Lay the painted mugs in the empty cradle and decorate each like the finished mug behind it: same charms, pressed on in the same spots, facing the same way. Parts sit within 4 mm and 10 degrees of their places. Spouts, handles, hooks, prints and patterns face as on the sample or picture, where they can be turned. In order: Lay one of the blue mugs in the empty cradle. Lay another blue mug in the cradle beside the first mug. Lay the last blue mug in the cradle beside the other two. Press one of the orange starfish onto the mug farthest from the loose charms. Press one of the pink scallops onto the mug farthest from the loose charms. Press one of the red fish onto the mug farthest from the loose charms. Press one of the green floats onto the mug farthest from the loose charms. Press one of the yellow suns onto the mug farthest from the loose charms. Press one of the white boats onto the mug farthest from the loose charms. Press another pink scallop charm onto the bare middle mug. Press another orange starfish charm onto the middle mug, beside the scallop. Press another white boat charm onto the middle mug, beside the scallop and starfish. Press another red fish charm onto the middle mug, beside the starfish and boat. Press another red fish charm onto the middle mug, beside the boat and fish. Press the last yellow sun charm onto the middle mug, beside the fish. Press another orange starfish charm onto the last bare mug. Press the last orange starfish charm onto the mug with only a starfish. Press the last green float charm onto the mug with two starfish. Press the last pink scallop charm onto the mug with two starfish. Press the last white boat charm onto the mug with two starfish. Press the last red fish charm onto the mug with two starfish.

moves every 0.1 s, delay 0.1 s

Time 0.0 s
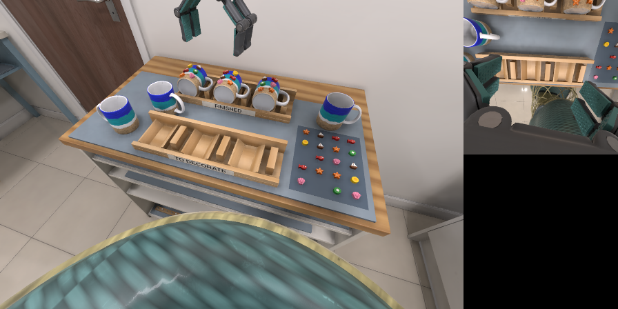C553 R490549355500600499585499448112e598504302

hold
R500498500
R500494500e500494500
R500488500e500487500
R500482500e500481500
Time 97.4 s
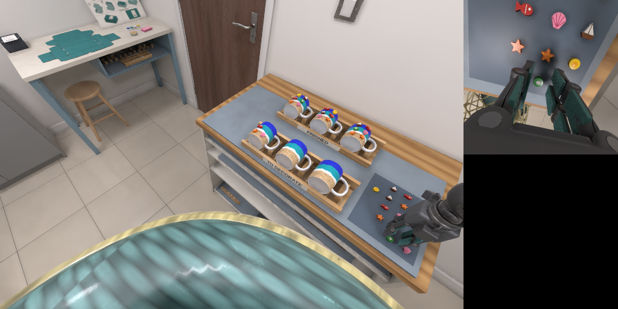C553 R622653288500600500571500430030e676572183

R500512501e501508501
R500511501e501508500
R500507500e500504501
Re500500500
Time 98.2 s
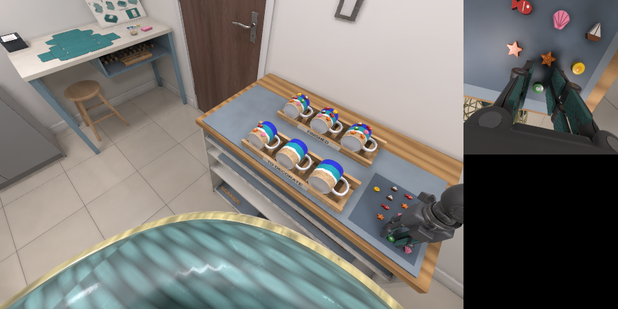C553 R622657289500600499571499430030e677574184

R500503501501500500474
hold
R499502501
hold
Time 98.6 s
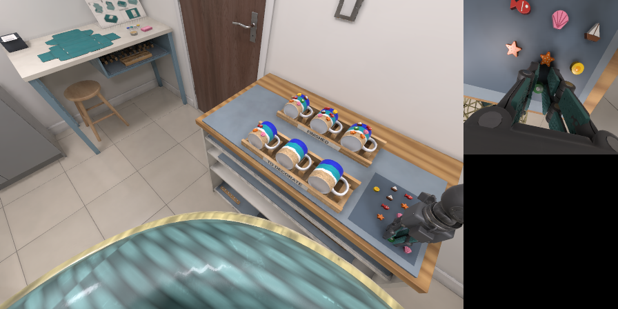C553 R622657289500600500571500430016e676574184

R499501501
R499495501
R498487501500500500500
R492477506
R486470514
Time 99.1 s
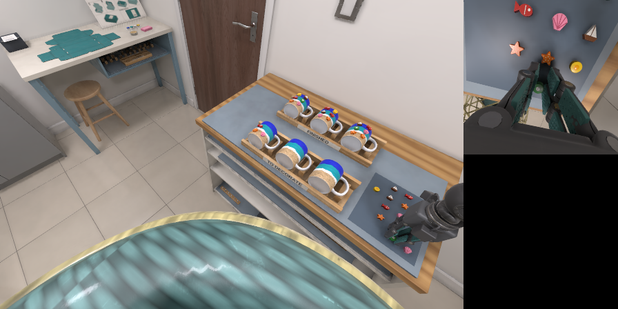C553 R621652290500600500571500430016e676572185

R479466523
R474464529
R470465532e502481550
R469467533500500501500e500483550
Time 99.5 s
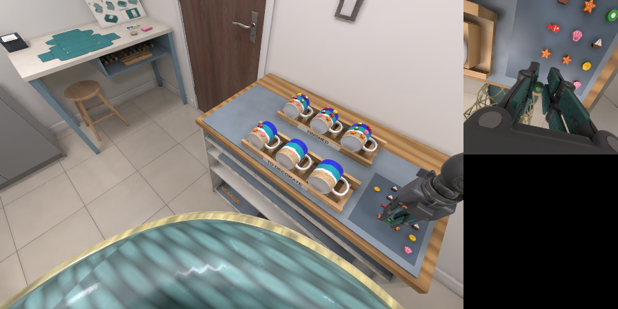C553 R611637301501600499571499430016e678564202

R467472535501500502500e498484550
R465478538503500503500
R464485539504500504500
R463491540505500505500
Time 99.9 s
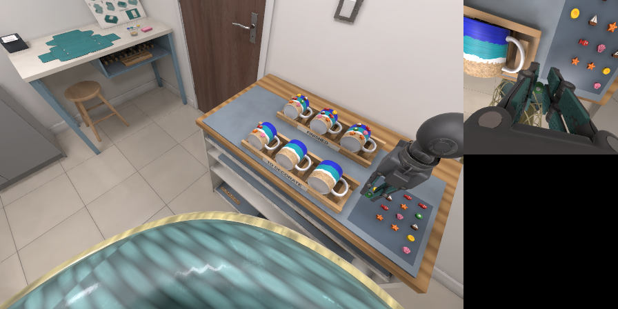C553 R596628317497600502571504430016e676558224

R462496541506500505500e491498546
R462500542506500506500e491503544
R462502542506500506500e490505543
R462501542507500506500e488504542
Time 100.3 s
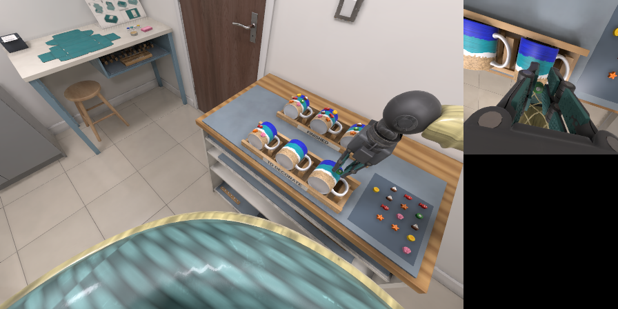C553 R579627334489599509571514431016e671557244

R462501542507500506500e487504540
R462501541507500506500e485507540
R463501542506500506500e484507539
R463501542506500506500e482507539
